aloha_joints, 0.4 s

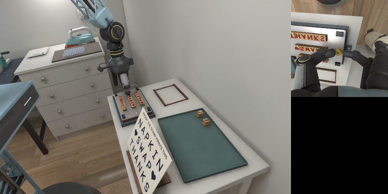R joints -54 37 -15 117 7 31 -68, 498 356 40, 3 -11 -99, -24 96 -12, 20, tips 0 -24 158, 30 110 168, 0 20 160, -30 108 169. Torso joints 487. Base. Camera 584 -400 502, 1 82 -57, 99 -9 -12
[-0.948, 0.649, -0.265, 2.035, 0.114, 0.535, -1.184, 0.13, 0.000, -0.024, 0.158, 0.030, 0.110, 0.168, 0.000, 0.020, 0.160, -0.030, 0.108, 0.169, 0.487, 0.000, 0.000, 0.000]

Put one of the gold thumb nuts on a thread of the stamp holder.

[-0.733, 0.602, -0.026, 2.091, -0.126, 0.425, -1.825, 0.12, 0.000, -0.022, 0.157, 0.030, 0.110, 0.169, 0.000, 0.020, 0.160, -0.030, 0.109, 0.168, 0.486, 0.000, 0.000, 0.000]
